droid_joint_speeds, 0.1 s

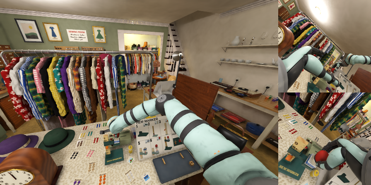R joints 95 33 -112 81 77 -62 124, 582 -107 244, 2 5 -100, 95 -32 0, 30, tips 13 18 104, 20 61 105, 5 61 105. L joints -11 42 -26 104 -1 43 92, 347 181 266, 21 -96 17, -92 -25 -30, 81, tips 13 10 103, 18 -89 104, 3 -89 105. Torso joints 373. Base. Camera 88 -39 779, 82 -40 -41, -43 -90 1

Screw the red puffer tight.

[-0.02, -0.61, 0.03, -0.94, 1.41, -1.17, 1.29, 0.81, 0.000, 0.000, 0.000, 0.000, 0.000, 0.000, 0.000, 0.000, 0.000, 0.00, 0.00, 0.00, 0.00, 0.00, 0.00, 0.00, 0.00, 0.000, 0.000, 0.000, 0.000, 0.000, 0.000, 0.000, 0.000, 0.000, 0.001, 0.000, 0.000, 0.00]
